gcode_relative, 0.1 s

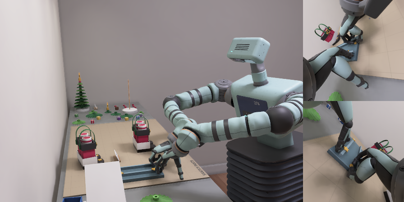R 646 -26 19, 22 -5 -97, 94 -24 22, 3, tips 15 29 90, 16 50 92, 5 37 53. L 647 80 31, 1 -1 -100, -42 91 -2, 81, tips 13 11 103, 18 -88 105, 3 -89 105. Base. Camera 1199 1019 539, -45 -87 -20, -89 46 -3

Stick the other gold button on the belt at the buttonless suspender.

T1 G91 G1 X-0.3 Y0.0 Z1.3 A0.0 B0.0 C0.0 S0.5
